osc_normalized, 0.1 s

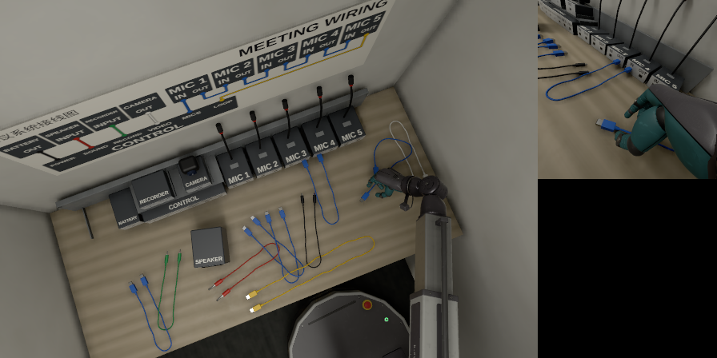R 661 -280 47, -12 32 -94, 96 28 -2, 13, tips 15 25 122, 15 70 123, 6 36 87, -9 31 78, -18 32 70. Base. Camera 626 146 1404, 17 -7 -98, -42 -91 0

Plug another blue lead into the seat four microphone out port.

[-0.003, 0.011, -0.008, 0.000, 0.000, 0.017, 0.73, 0.000, 0.000, 0.000, 0.000, 0.000, 0.000, 0.000, 0.000, 0.000, 0.000, 0.000, 0.000, 0.000, 0.000, 0.000, 0.000, 0.000, 0.000]
